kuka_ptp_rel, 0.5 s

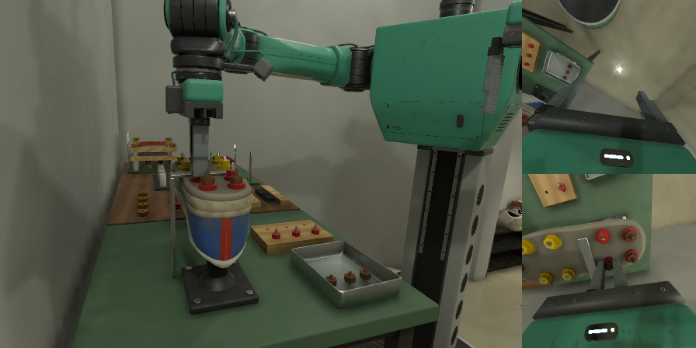R joints 92 17 -94 63 -87 88 -110, 740 -99 191, 1 0 -100, 43 90 1, 15. L joints 116 57 -102 121 107 -91 63, 474 253 295, -1 0 -100, 0 100 0, 110. Torso joints 636. Camera 1001 299 286, -68 -70 -21, -72 69 4

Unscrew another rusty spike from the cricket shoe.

R: PTP_REL {A1 0.05, A2 -0.02, A3 -0.15, A4 -0.12, A5 0.18, A6 -0.33, A7 -37.29}
R: GRIP(30.2)
L: PTP_REL {A1 -0.06, A2 0.01, A3 -0.03, A4 -0.06, A5 -0.04, A6 0.03, A7 -0.08}
